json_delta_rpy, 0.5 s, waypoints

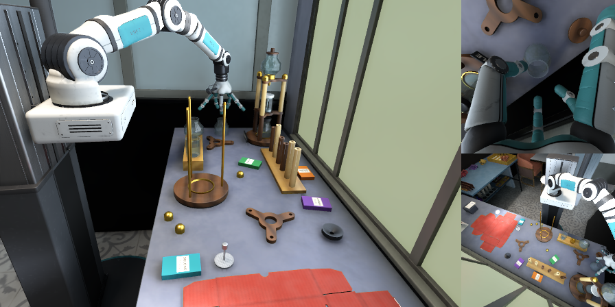R 542 556 141, 5 9 -99, 23 97 10, 66, tips 0 -41 147, 111 -36 131, 24 33 146, -24 33 146, -111 -36 131. Base. Camera 298 -767 531, 20 88 -43, 98 -20 4

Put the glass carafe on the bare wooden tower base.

{"arm": {"position": {"x": 0.2, "y": 2.2, "z": -29.2}, "rotation": {"roll": 0.4, "pitch": 0.7, "yaw": -28.4}, "index": {"index_x": 1.5, "index_y": -1.3, "index_z": -1.4}, "middle": {"middle_x": 0.0, "middle_y": 0.4, "middle_z": -0.2}, "ring": {"ring_x": 0.0, "ring_y": 0.4, "ring_z": -0.2}, "little": {"little_x": -1.6, "little_y": -1.3, "little_z": -1.4}}, "base": {"forward": -0.1, "left": 0.0, "turn_left": 0.0}}
